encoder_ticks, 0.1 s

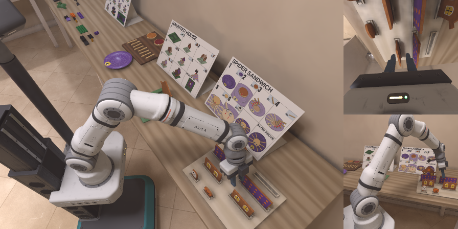R joints 8 29 92 -19 49 -114, 655 -136 123, 16 -27 -95, 88 47 1, 28. Torso joints 403. Base. Camera 433 -427 912, -1 62 -78, 100 -5 -5
2136,2382,3091,1833,2608,746,28,403,0,0,2048

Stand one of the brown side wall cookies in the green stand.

2159,2404,3076,1793,2578,722,28,403,0,0,2048
